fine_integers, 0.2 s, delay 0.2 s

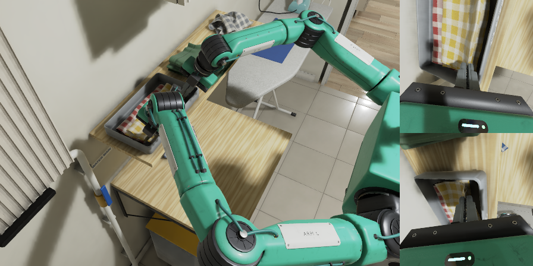R 733 40 359, 46 13 -88, -89 0 -46, 3. L 731 245 358, 45 -13 -88, -89 1 -46, 3. Base. Camera 285 716 1110, 32 -55 -77, -87 -50 -1
73319,4036,35850,-19283,18706,-3380,293,73139,24505,35798,-19652,20441,-6169,260,0,0,0

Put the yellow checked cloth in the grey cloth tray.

73100,3971,36114,-19269,18544,-3456,641,72913,24479,36074,-19612,20381,-6326,543,-1,-5,-3
